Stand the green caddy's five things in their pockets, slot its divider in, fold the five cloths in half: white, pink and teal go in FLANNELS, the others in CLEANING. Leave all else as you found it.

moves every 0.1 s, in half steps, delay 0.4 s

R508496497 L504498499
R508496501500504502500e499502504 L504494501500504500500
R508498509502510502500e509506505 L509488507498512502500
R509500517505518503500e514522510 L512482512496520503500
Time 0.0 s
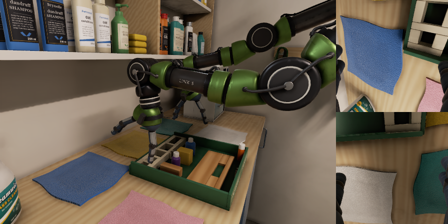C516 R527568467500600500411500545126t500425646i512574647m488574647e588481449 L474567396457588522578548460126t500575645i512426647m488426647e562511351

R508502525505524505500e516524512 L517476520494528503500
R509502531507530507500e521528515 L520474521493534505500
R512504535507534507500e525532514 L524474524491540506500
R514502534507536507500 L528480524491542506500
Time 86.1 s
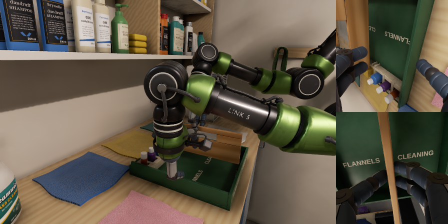C516 R527557411508600505550492586004t500488644i512509646m488509646e616519422 L513563366534570562467571438066t500542645i512459647m488459646e584528328

R502502500
R502504500500500502500
R502508502
R504508501
R504510501
R504510501
R502510502
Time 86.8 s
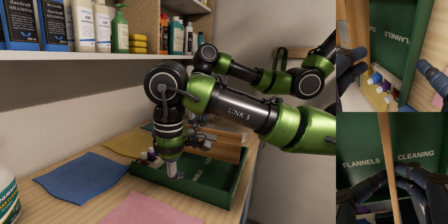C516 R527558411507600505550492586004t500488644i512509646m488509646e617519422 L513563366534570562467571438066t500542645i512459647m488459646e584528328

R502508502t500519491
R502508502
R504508501
R504510499
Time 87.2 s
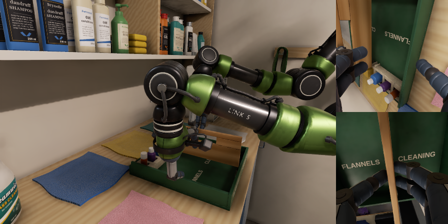C516 R527560411507600505550492586004t500488644i512509646m488509646e617520422 L513563366534570562467571438066t500542645i512459647m488459646e584528328

R504510499
R502512502
R500498502
hold
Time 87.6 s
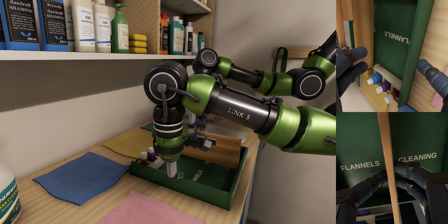C516 R527562411507600505550492586004t500488644i512509646m488509646e617520422 L513563366534570562467571438066t500542645i512459647m488459646e584528328

hold
hold
hold
hold
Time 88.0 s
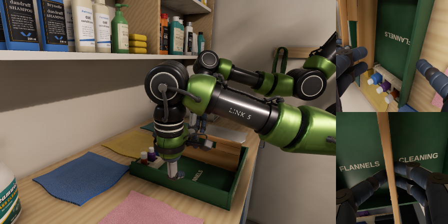C516 R527562411507600505550492586004t500488644i512509646m488509646e617520422 L513563366534570562467571438066t500542645i512459647m488459646e584528328

R504496501
hold
R504496501498500500500
R506498499
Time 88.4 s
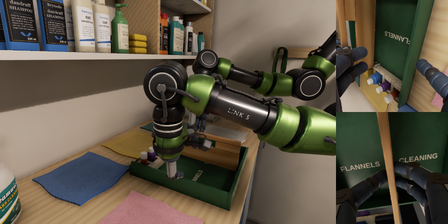C516 R527562411507600505550492586004t500488644i512509646m488509646e617520422 L513563366534570562467571438066t500542645i512459647m488459646e584528328

R508498499
R508498499498498500500
R508496499
hold
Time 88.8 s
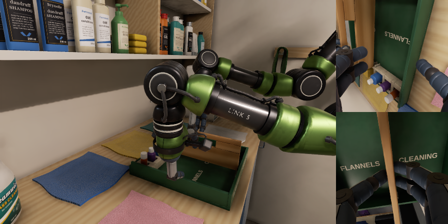C516 R527562411507600504550493586004t500488644i512509646m488509646e618520422 L513563366534570562467571438066t500542645i512459647m488459646e584528328

R504498501498500500500
hold
hold
R504498499
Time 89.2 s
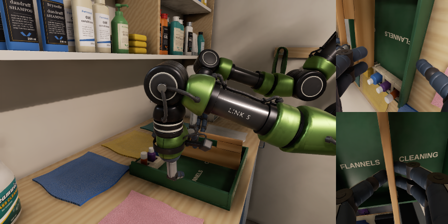C516 R528562410506600504549494587004t500488644i512509646m488509646e618520422 L513563366534570562467571438066t500542645i512459647m488459646e584528328

hold
hold
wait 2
R502500502
R500502502
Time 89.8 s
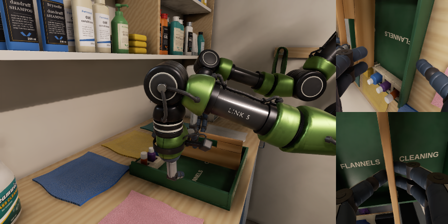C516 R528562410506600503549494587004t500488644i512509646m488509646e619521422 L513563366534570562467571438066t500542645i512459647m488459646e584528328

R498504502500500498500
R498506502
R498506502497500496500
R500506502
R502506502
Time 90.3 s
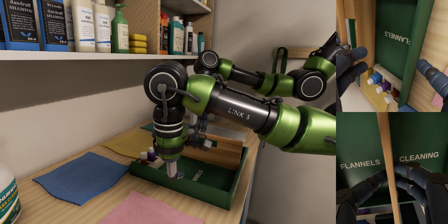C516 R528563410507600503549494587004t500488644i512509646m488509646e618520422 L513563366534570562467571438066t500542645i512459647m488459646e584528328

R502506502
R502508502
R502508502
R502508502
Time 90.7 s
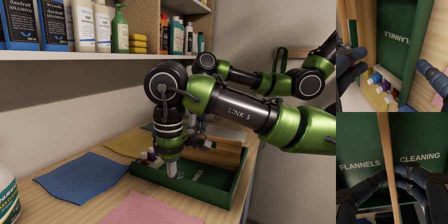C516 R527564411508600502549494587004t500488644i512509646m488509646e617520422 L513563366534570562467571438066t500542645i512459647m488459646e584528328

R502506502
R504506501
R504506501
R504506501
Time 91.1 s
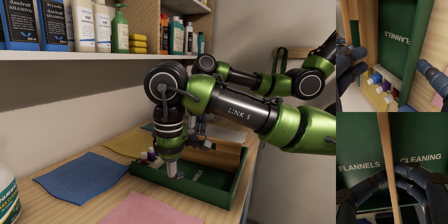C516 R527566411508600502549494587004t500488644i512509646m488509646e617520422 L513563366534570562467571438066t500542645i512459647m488459646e584528328

R502506500
R502506500
R502506500
hold
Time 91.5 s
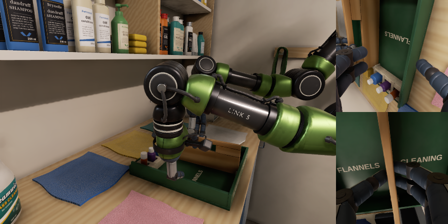C516 R527567411508600502549494587004t500488644i512509646m488509646e617520422 L513563366534570562467571438066t500542645i512459647m488459646e584528328

R504502501500500498500
hold
Rm500480489
hold
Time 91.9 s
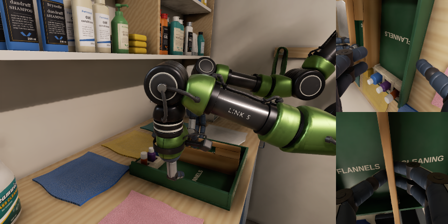C516 R527568411508600502549494587004t500488644i512509646m488509646e617520422 L513563366534570562467571438066t500542645i512459647m488459646e584528328

hold
Rt500510496i500491496m500490495
R504498501t500501500i500499500m500500501
Rt500499500i500501500m500502500
Rt500497500i500503500m500503500
Rt500497499i500503499m500503499
Rt500492500i500510500m500509500
Rt500488501i500513501m500512501
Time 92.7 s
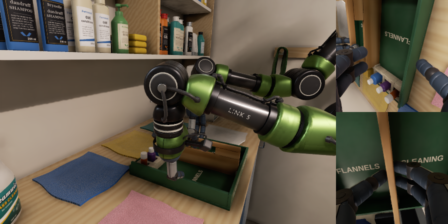C516 R527568411509600502549494587007t500486645i512510646m488511647e617520422 L513563366534570562467571438066t500542645i512459647m488459646e584528328

Rt500491501
Rm500507500
Ri500503500
hold
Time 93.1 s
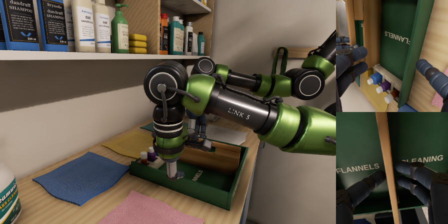C516 R527568411509600502549494587026t500477645i512520646m488520647e617520422 L513563366534570562467571438066t500542645i512459647m488459646e584528328

hold
hold
R502482500t500494500i500506500m500505500 L497500496496500503500t500503500i500497500m500497500
R502464502t500486500i500514500m500514500 L492502489493500505500
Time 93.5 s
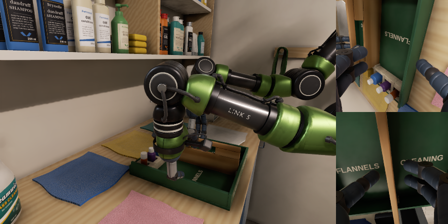C516 R527568411509600502549494587033t500474645i512524647m488525646e617520422 L513563366534570562467571438066t500542645i512459647m488459646e584528328

R505444507500500502500t500482500i500518500m500518500 L487504482487500508500
R511436517499502504500 L484508476483500509500
R527450540499502506500 L479510473479500509500
R541472564497502507500i500504500 L477512471478500512500
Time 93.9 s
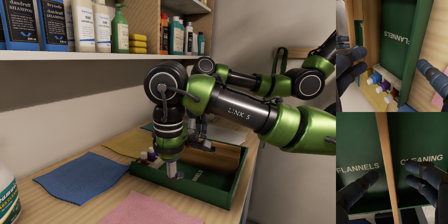C516 R527566411509600502549494587043t500469645i512529647m488529647e617519422 L512563365533572561466570437070t500544645i512457647m488457646e584528328

R552492583499502506500 L475512470476500512500
R555498588499502506500 L475514470476500514500
R555498590499502506500 L475514470476500514500
R555498590499502506500 L475516468478500514500
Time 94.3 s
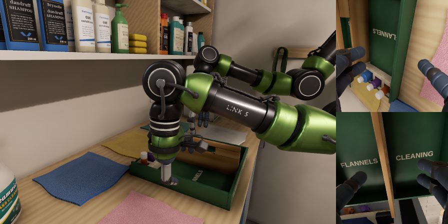C516 R530558416506600501550496586070t500456645i512543647m488543647e620521424 L509565361529579553462561430072t500545645i512456647m488456646e583528329

R553498589499502506500 L475516468478500512500
R555500588499502504500 L475518468478500512500
R555504588 L475518468476500512500
R555506588500504500500 L476518465476500514500
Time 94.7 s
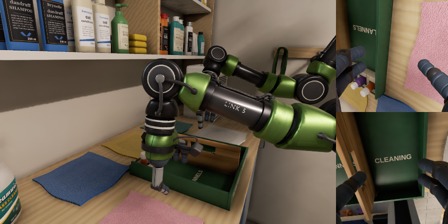C516 R540557433501600500552499586071t500455645i512544647m488543646e628525429 L503569354522589541458546422072t500545645i512456647m488456646e582527329

R555510588 L474518462476500514500
R554514586500504500500 L471518460478498514500
R554518586500504500500 L469518458478498512500
R552522585500504500500 L469518458478500512500
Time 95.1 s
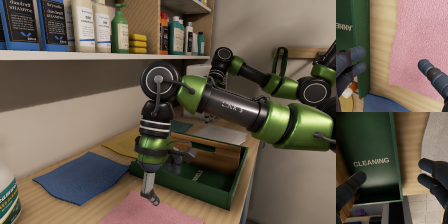C516 R547558446500600499552501585071t500455645i512544647m488543646e635528433 L499572349516594530455534417072t500545645i512456647m488456646e581527330

R552526585502504500500 L471522460476500512500
R552530585502504500500 L474524466476500514500
R550534583502504500500 L481528473476500514500
R547538582500504500500 L487530482478500512500
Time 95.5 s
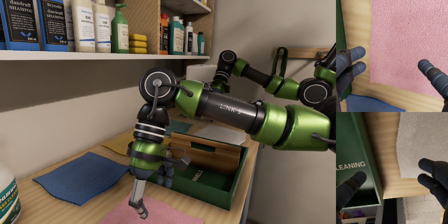C516 R556561461500600499555501584071t500455645i512544647m488543646e640529436 L493575342509598517454520413072t500545645i512456647m488456646e580527330

R542542572500504500500 L494534489485500508500
R534544561 L499538496
R526540547 L502536498
R519534531 L502530498
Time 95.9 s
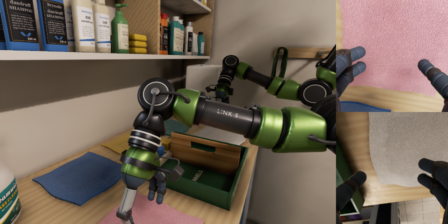C516 R564566475500600499556501583071t500455645i512544647m488543646e643530440 L489580336502600504453504412072t500545645i512456647m488456646e581527331

R511520518 L502518498
hold
hold
hold
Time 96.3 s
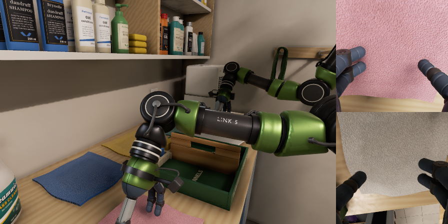C516 R569574484499600499557501582071t500455645i512544647m488543646e644529442 L488586336500600501453501412072t500545645i512456647m488456646e581527331

hold
L502498500498500500500
R502500498
hold
R501500496
hold
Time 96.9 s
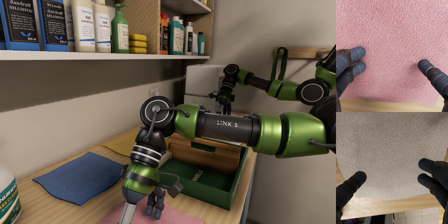C516 R570575485500600499557501582071t500455645i512544647m488543646e645529442 L488587336500600501453501412072t500545645i512456647m488456646e581527331

R502498498
hold
hold
L502500500
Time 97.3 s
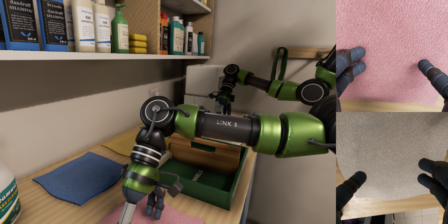C516 R570575485500600499557501582071t500455645i512544647m488543646e645529442 L488587336500600500453500412072t500545645i512456647m488456646e581527331

L502504500
L502508500
L502510500
L502508498
L502508498
L502508498
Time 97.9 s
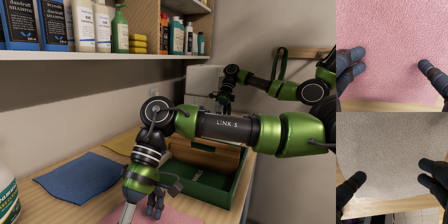C516 R570575485500600499557501582071t500455645i512544647m488543646e645529442 L488588336500600500453500412072t500545645i512456647m488456646e581527331

L502510500
L502510500
L502510500
L502508500
